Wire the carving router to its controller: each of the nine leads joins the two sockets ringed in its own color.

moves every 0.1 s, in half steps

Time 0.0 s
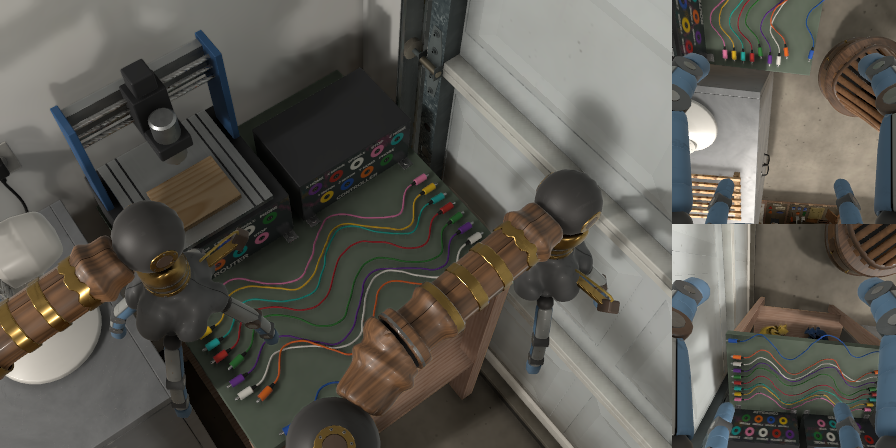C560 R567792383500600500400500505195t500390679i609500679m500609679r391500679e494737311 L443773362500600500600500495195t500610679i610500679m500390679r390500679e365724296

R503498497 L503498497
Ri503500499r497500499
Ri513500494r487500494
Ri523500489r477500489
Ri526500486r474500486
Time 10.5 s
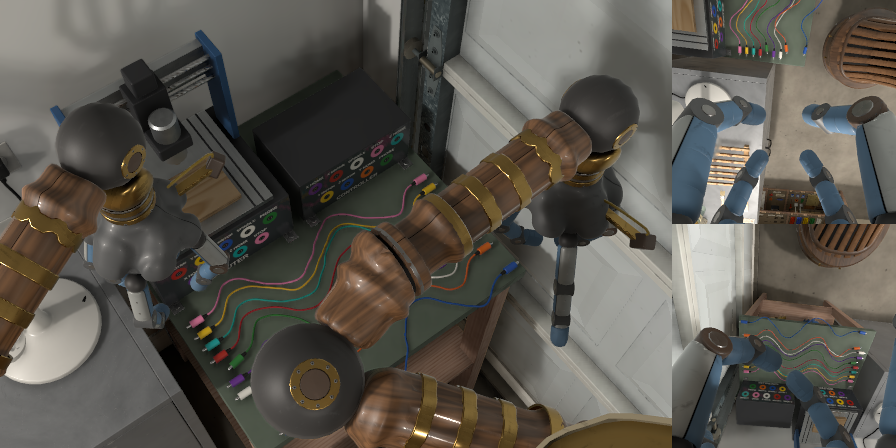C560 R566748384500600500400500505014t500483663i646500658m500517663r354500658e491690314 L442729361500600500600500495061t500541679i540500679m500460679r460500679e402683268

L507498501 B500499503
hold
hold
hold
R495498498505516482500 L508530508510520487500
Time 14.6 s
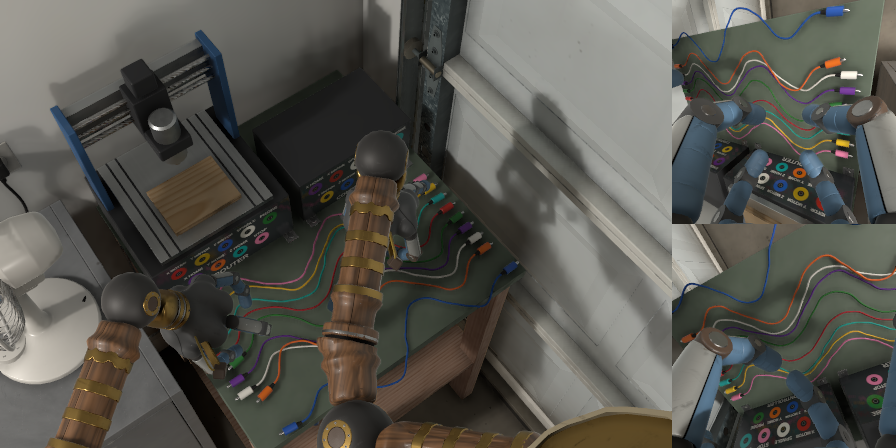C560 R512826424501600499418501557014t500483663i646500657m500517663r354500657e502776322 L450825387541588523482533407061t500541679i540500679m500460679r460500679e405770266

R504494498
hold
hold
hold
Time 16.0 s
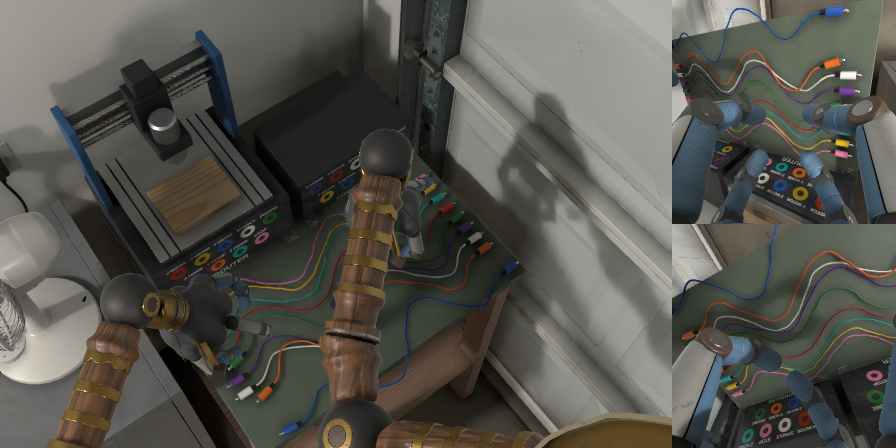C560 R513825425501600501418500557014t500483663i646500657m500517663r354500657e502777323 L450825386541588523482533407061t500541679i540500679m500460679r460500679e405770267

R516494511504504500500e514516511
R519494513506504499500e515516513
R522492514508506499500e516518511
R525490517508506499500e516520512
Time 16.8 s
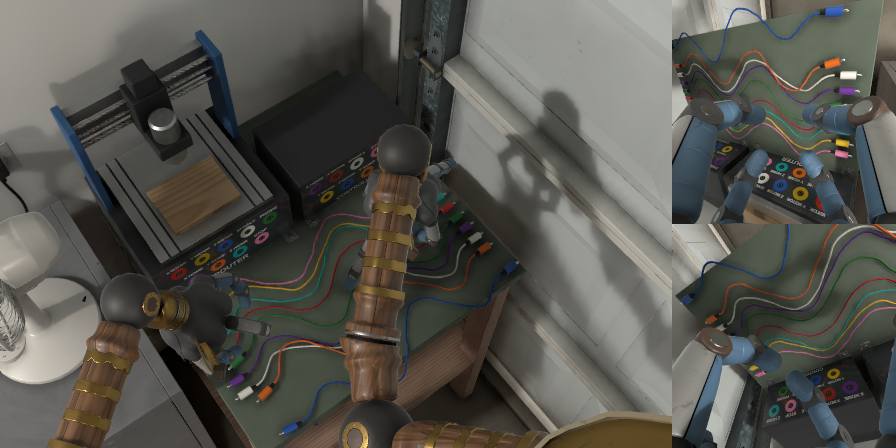C560 R522821433503599513423494564014t500483663i646500657m500517663r354500657e510786326 L450825386541588523482533407061t500541679i540500679m500460679r460500679e405769267

R527484521513506499500e528532514
R526482519513504501500e532532514
R523480518515504500500e534534513
R521480519515504500500e538536512
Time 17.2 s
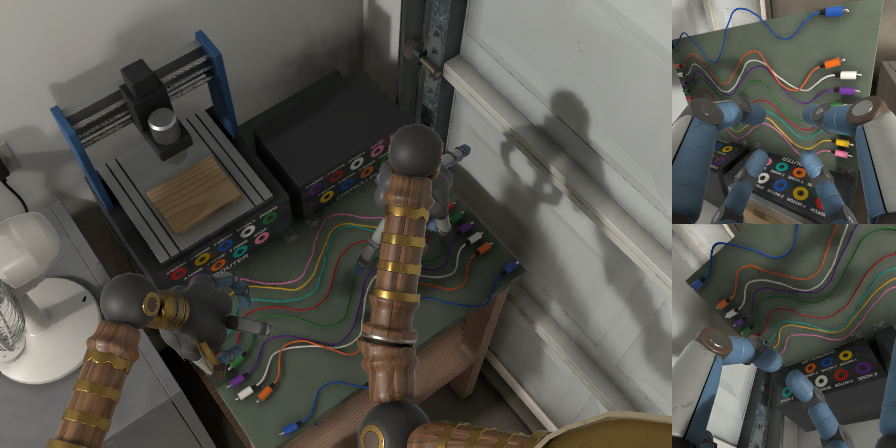C560 R527817438505597523425488566014t500483663i646500657m500517663r354500657e516794328 L450825386541588523482533407061t500541679i540500679m500460679r460500679e405770267

R518480516516502502500e540536511
R512478512516500502500e542536510
R507480510516498502500e545538508
R499480507517494504500e547538508
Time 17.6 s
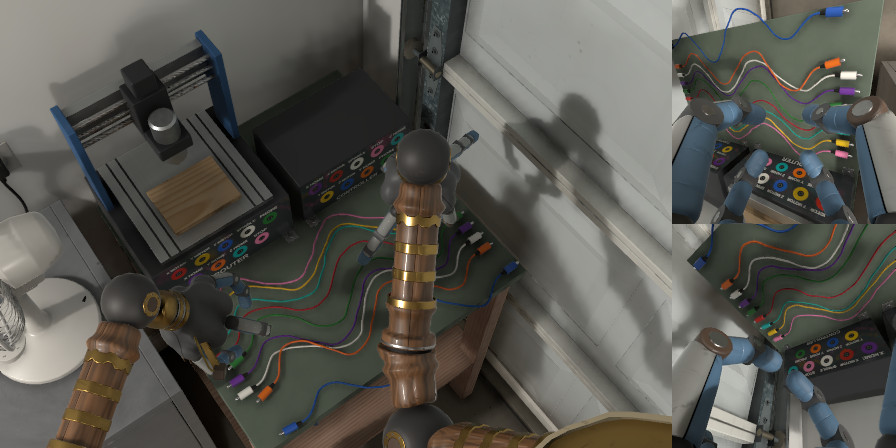C560 R529812442505594534426480564014t500483663i646500657m500517663r354500657e526802330 L450825386541588523482533407061t500541679i540500679m500460679r460500679e405769267

R494482501515492504500e551540506
R487484495515490504500e553540505
R477488488513486505500e555538500
R471494478511484506500e558538498
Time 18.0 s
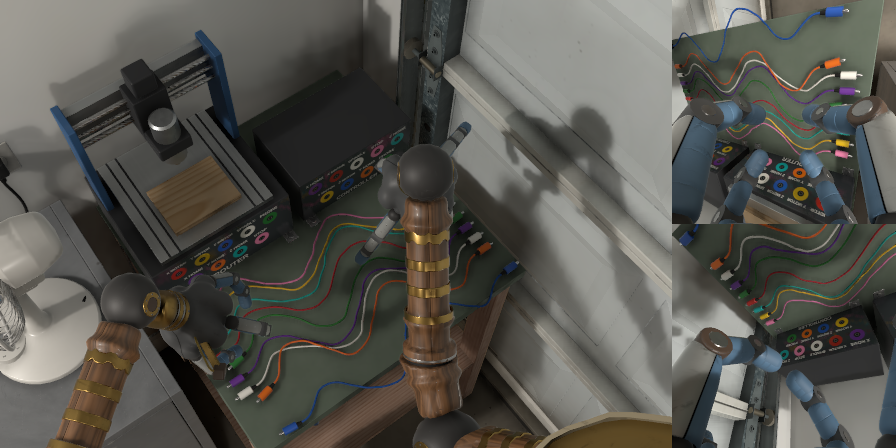C560 R525809441499590545422472556014t500483663i646500657m500517663r354500657e537811330 L450825386541588523482533407061t500541679i540500679m500460679r460500679e405770267

R465500470509482505500e559538496
R457506462507480506500e559536494
R451508454504478509500e558532492
R445510450503478512500e552526494
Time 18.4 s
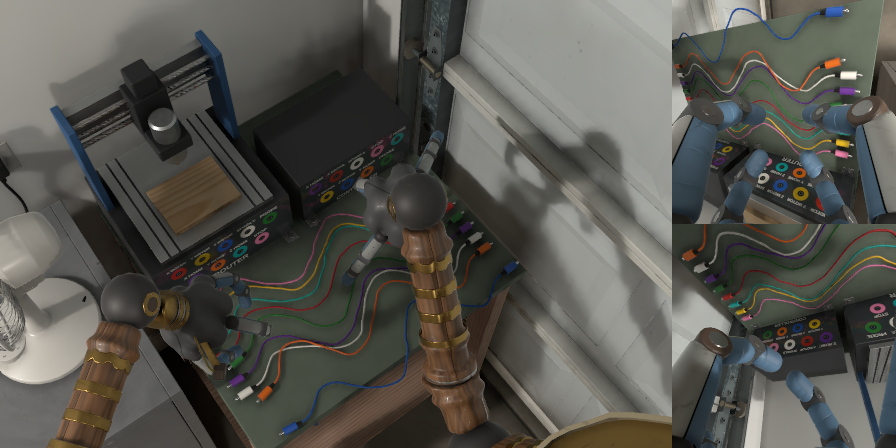C560 R515810433489587549416466542014t500483663i646500657m500517663r354500657e551819328 L450825386541588523482533407061t500541679i540500679m500460679r460500679e405770267

R441506451499482513500e543518499
R438500458496484515500e533510510
R433492466495486518500e522502521
R430482476494490520500e513496529
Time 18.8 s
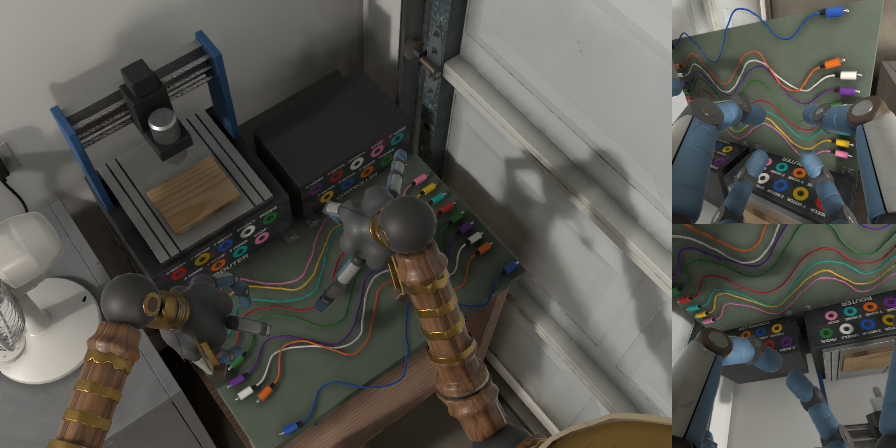C560 R500810424475585545416458533014t500483663i646500657m500517663r354500657e558822329 L450825386541588523482533407061t500541679i540500679m500460679r460500679e405769267

R434474485494494520500e507490536
R440468494494496520500e506486543
R446468497493498518500e506484548
R452470499492498517500e508482549
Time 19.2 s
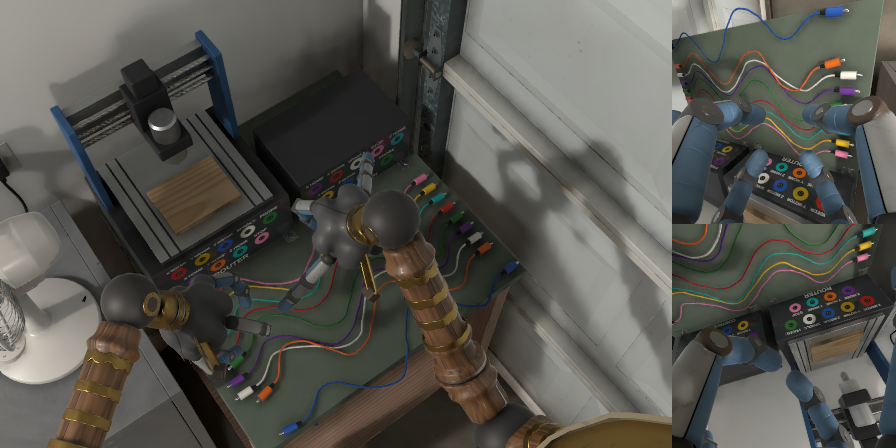C560 R486805421462583540421448533014t500483663i646500657m500517663r354500657e560820337 L450825386541588523482533407061t500541679i540500679m500460679r460500679e405770267

R457470501492498517500e511480550
R462474499490500513500e514478551
R469480498490500511500e515478550
R473486499489500509500e521480548
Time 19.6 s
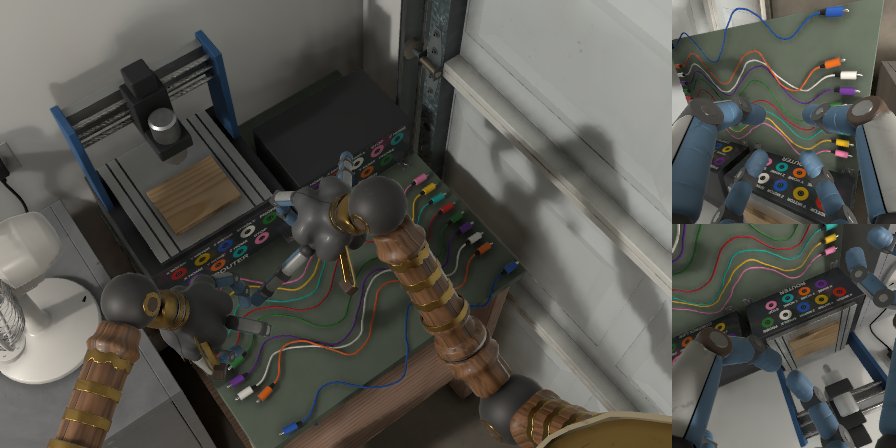C560 R476800421455582535426444537014t500483663i646500657m500517663r354500657e563816347 L450825386541588523482533407061t500541679i540500679m500460679r460500679e405769267

R479492498488500507500e524480549
R486498498487502506500e527480547
R492504497486504504500e530480544
R497510497486504502500e532480543 L502498499
